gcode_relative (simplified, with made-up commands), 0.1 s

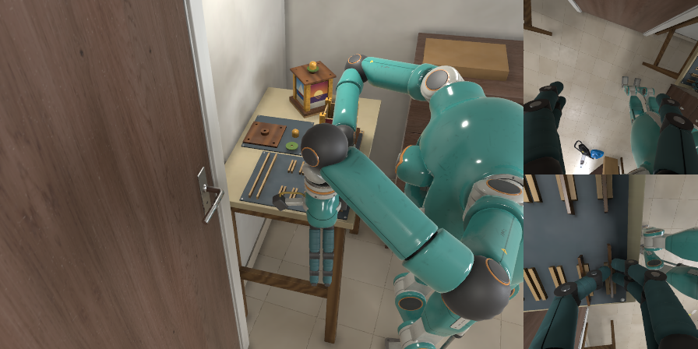R 301 -188 22, -6 2 -100, -97 23 6, 0, tips 0 -9 145, 12 9 146, -12 8 147. L 398 352 417, 0 -1 -100, 0 -100 1, 126, tips 0 75 145, 12 -74 147, -12 -74 147. Base. Camera 430 936 1111, 9 -74 -66, -100 -7 -5

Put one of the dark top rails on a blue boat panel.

T1 G91 G1 X-1.6 Y-6.6 Z0.0 A0.0 B0.0 C0.0 S0.6
